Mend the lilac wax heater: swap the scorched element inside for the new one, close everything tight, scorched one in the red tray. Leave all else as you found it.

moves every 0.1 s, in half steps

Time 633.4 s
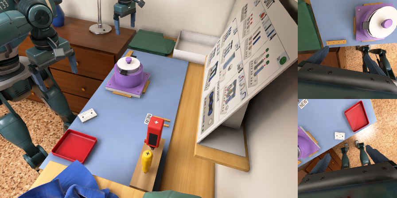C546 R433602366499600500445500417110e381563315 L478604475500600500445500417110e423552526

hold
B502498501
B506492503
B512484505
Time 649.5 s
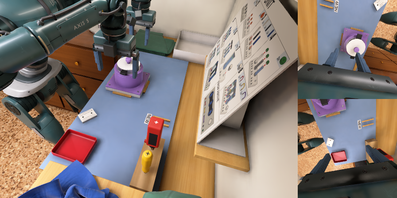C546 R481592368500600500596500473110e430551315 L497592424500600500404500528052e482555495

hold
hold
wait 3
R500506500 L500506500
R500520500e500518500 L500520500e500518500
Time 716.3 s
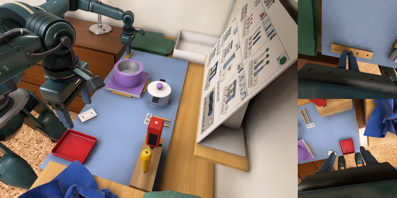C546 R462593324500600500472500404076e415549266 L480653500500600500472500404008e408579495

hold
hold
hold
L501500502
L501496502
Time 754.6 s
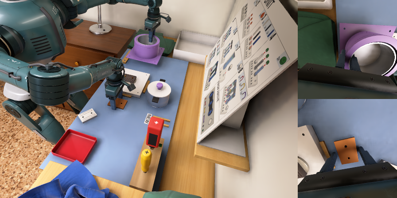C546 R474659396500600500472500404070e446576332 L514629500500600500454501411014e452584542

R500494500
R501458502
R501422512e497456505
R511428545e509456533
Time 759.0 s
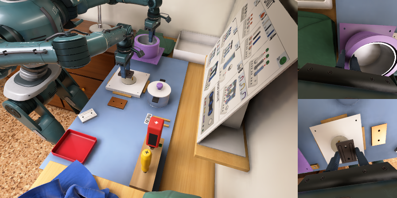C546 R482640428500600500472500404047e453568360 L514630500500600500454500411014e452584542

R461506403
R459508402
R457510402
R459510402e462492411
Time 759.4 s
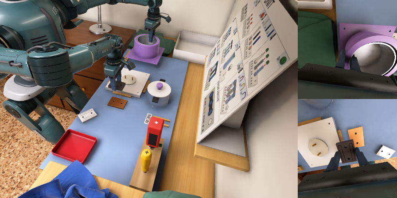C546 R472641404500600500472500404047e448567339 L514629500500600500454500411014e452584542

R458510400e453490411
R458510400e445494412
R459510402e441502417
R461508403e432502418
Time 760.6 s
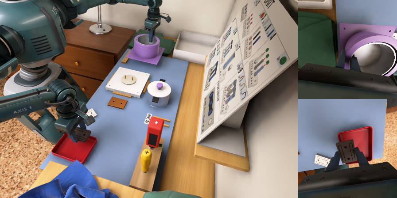C546 R444647340500600501473501404047e394572292 L514629500500600500454500411014e452584542

R474504441
hold
R500500500
R501500502498500501500
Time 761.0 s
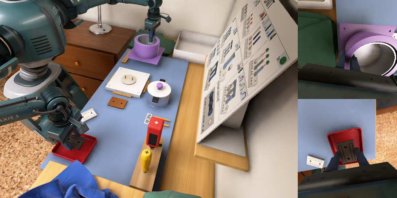C546 R442648335500600500473500404047e385574290 L514630500500600500454501411014e452584542

R500500500
hold
hold
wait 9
R497522503
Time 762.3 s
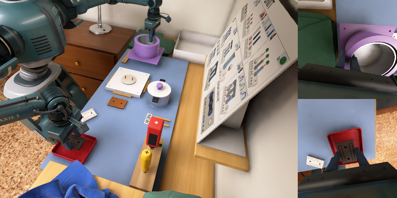C546 R442648335500600500473500404047e385574290 L514629500500600500454501411014e452584542

R493546506e513504500
R495550504e515510502
R498540501500500500515e511516501
R498524501
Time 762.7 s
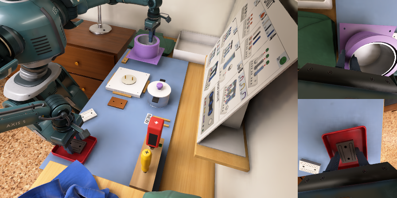C546 R442656336500600500473500404048e388576291 L514630500500600500454501411014e452584542

hold
hold
R500494500
R500462500
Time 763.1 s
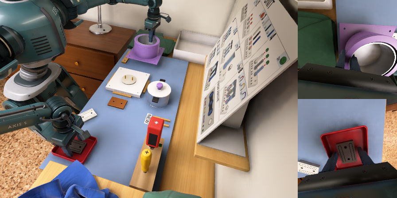C546 R441658336500600500473500404062e388577291 L514629500500600500454501411014e452584542

R500432500
R498448501
R498482501
hold
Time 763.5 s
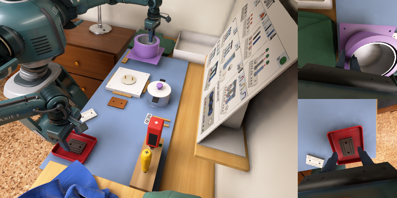C546 R441648336500600500473500404062e385575290 L514629500500600500454501411014e452584542

hold
hold
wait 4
R502500520500486500506
R504500543500470500500
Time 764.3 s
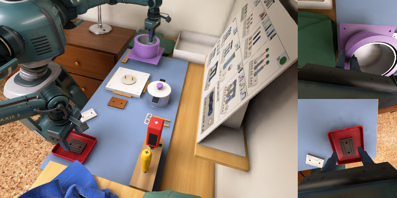C546 R442648338500600500476500403068e387574291 L514629500500600500454501411014e452584542

R504498551500464500500
R502498551500464500500
R502500551500464500500e552486514
R502500551500464500500e553484516
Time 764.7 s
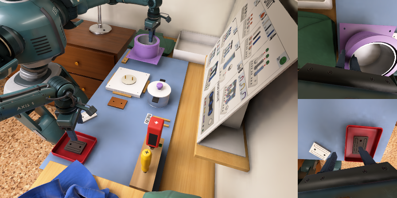C546 R442648349500600500503500400068e397572293 L514629500500600500454501411014e452584542

R502500551500464500500
R502500551500464500500
R502498551502464499500
R502498549502464499500
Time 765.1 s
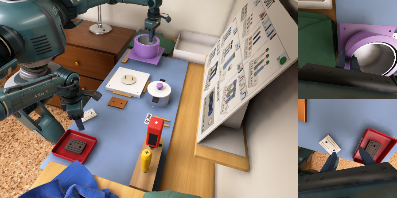C546 R443648360500600500530500405068e409570297 L514630500500600500454501411014e452584542

R502500549500464500500
R502500551500464500500
R504500551500464500500
R503500547500468500500e547490534
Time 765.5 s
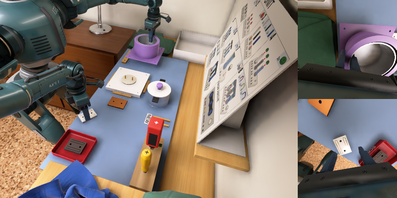C546 R444648371500600500555500417068e420570304 L514629500500600500454501411014e452584542

R502500529500480500500
hold
R500498500
hold
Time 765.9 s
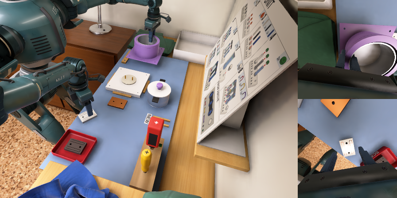C546 R444648374500600500563500422068e424568307 L514629500500600500454501411014e452584542

hold
hold
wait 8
R499504498
R497524497
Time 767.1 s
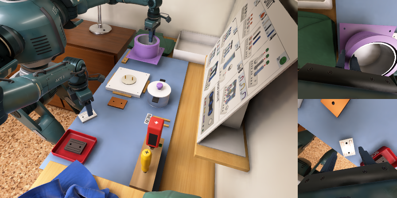C546 R444648374500600500562500422068e424568307 L514629500500600500454501411014e452584542

R494546493
R494550495
R498540499
R498522501
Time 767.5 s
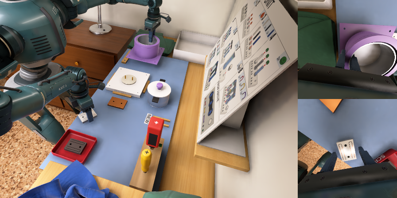C546 R443658373500600500562500422068e425574307 L514629500500600500454501411014e452584542

R500508500
hold
R500500500500500500460
R500498500500500500460
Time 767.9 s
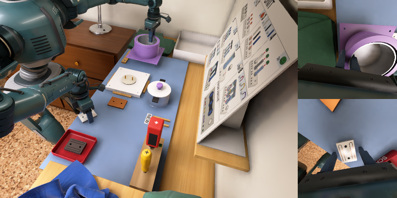C546 R443659373500600500562500422068e425575307 L514629500500600500454501411014e452584542

R500498500500500500460
R500500500500500500460
R500500500500500500460
R498500501500500500490
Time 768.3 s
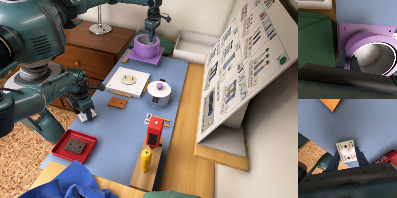C546 R443658373500600500562500422047e425575307 L514629500500600500454501411014e452584542

R501496502500502500490
R511476518500508500490
R525456536502516499500
R537460556500524500500e547476547
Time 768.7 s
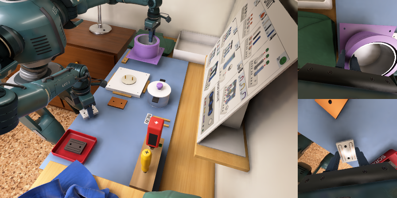C546 R445655376500600500559500419047e428573309 L514629500500600500454501411014e452584542

R545472570500532500500e560484564
R551478577502534499500e557490569
R551480577502534501500
R551478577502534499500
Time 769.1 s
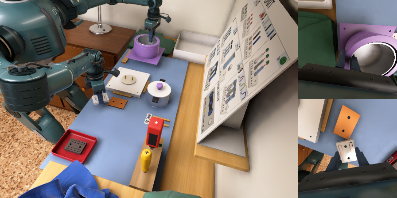C546 R457648393500600500535500407047e440570324 L514630500500600501454501411014e452584542

R549478575502534499500
R549480575502534499500
R551482575500534500500
R551480577500534500500
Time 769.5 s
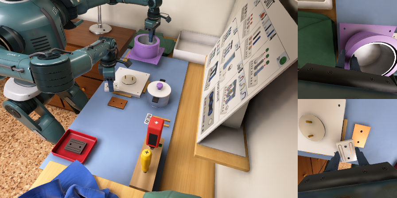C546 R468644409500600500510500401047e449570340 L514629500500600500454501411014e452584542

R551480575500534500500e525496578
R551480575502534499500e519492580
R548482573502532499500
R544490566501530498500
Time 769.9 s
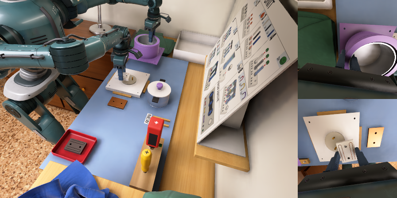C546 R479640426499600500485500401047e453570357 L514630500500600501454501411014e452584542

R540502557499526498500
R524522533500516500500
R510536512
R502528501
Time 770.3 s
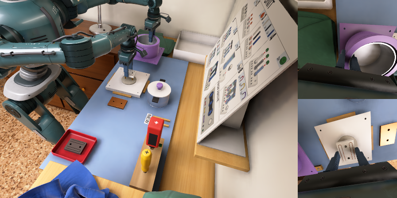C546 R485643434499600500472499404047e454574367 L514630500500600500454501411014e452584542

hold
hold
R498500499
hold
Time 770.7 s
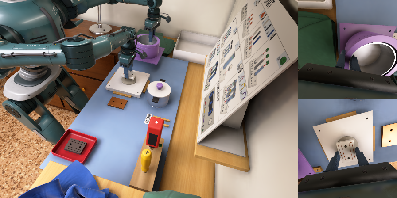C546 R485645434500600500472500404047e454575367 L514629500500600500454501411014e452584542

hold
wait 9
R500508500
R502516499
R502520499
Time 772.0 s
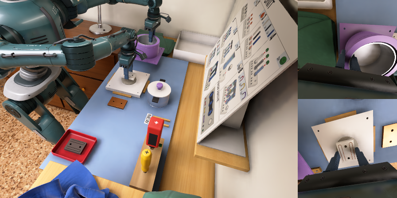C546 R485647434500600500472500404047e454576367 L514629500500600500454501411014e452584542

R499520498
R499522498
R500520500
R500512500
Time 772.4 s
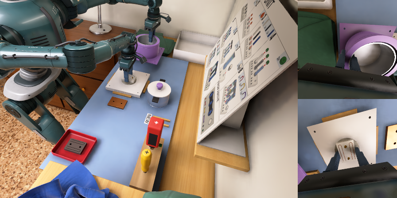C546 R485651434500600500472500404047e455579368 L514629500500600500454501411014e452584542

hold
R500504500
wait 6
R500504500502500499515
hold
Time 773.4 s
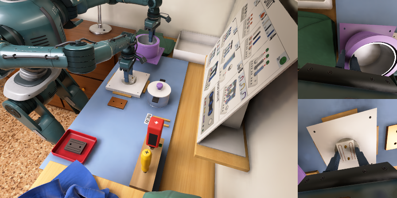C546 R485652434500600500472499404047e455579368 L514629500500600500454501411014e452584542

hold
hold
hold
R499472498e499478498
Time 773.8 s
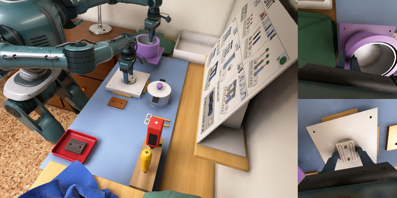C546 R485652434500600500472500404062e455579368 L514629500500600500454501411014e452584542

R499432498500500500514e496452495
R492430473e494452466
R480464433
R474494403
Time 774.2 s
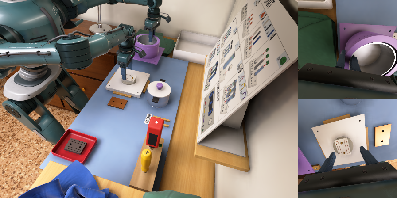C546 R483641427500600500472500404076e453570359 L514629500500600500454500411014e452584542

R472506398
R473510400
R471510400498500501500e467490409
R474520412
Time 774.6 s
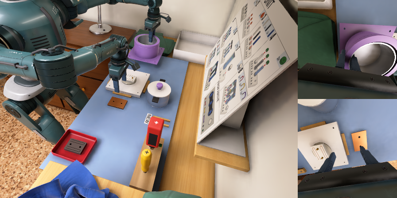C546 R476642405500600500472500404076e448569338 L514630500500600500454500411014e452584542

R480536433
R489536462
R496518485
hold
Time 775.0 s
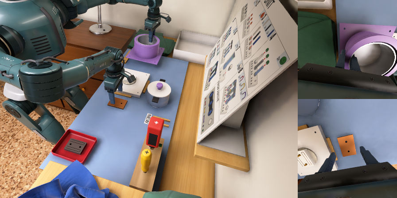C546 R474648395500600500472500404076e444571330 L514629500500600500454501411014e452584542

hold
hold
hold
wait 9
R500526500
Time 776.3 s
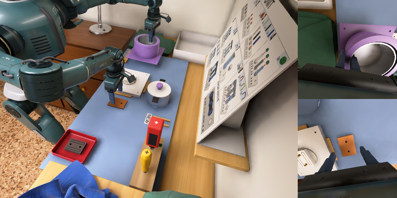C546 R474649396500600500472500404076e445571330 L514629500500600500454501411014e452584542

R502552499
R499554498
R499542498
R500524500
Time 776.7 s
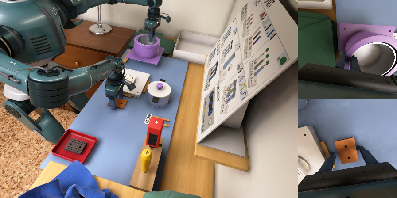C546 R474658395500600500472500404076e446577331 L514629500500600500454501411014e452584542

hold
hold
R500500500500500500460
R500500500500500500460
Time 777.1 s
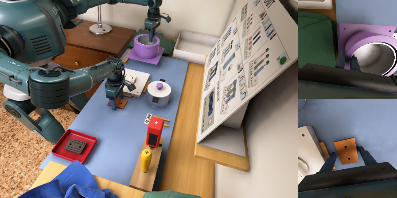C546 R474660395500600500472500404072e446578331 L514629500500600500454501411014e452584542

R500500500500500500460
R498500501500500500460
R498500501500500500460
R498500501500500500490
R498492501500500500490
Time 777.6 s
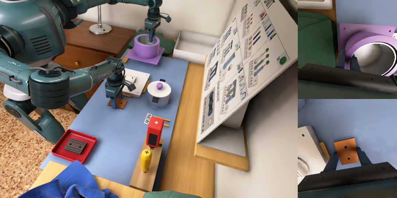C546 R474660395500600500472500404056e446578331 L514630500500600500454501411014e452584542

R501456502500500500490e498470501
R505418509e496452501
R511416538e507456525
R518442570e522474556
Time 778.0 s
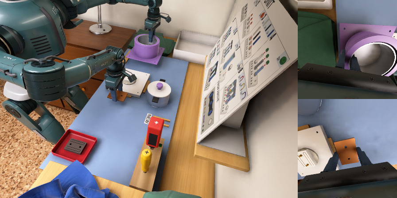C546 R474649397500600500472500404056e446571333 L514629500500600500454501411014e452584542

R524470591e532492580
R527488599e531502591
R528496602
R527498600
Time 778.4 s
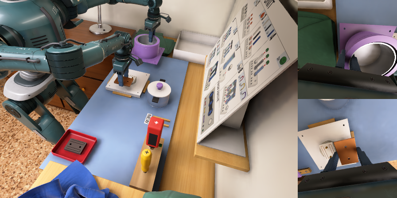C546 R481643420499600499472499404056e453571353 L514630500500600500454501411014e452584542

R523508585
R516516564
R510512535
R505502511
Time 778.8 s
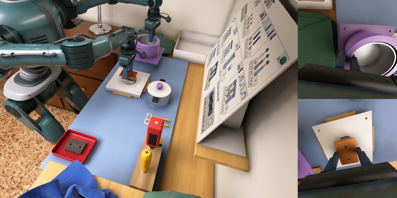C546 R485645434500600499472499404056e454575367 L514630500500600500454501411014e452584542

hold
hold
hold
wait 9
R498506499
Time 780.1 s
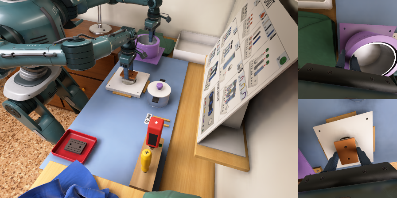C546 R485645434500600500472500404056e454575368 L514630500500600500454501411014e452584542

R495514497
R495518497
R499516498
R500510500
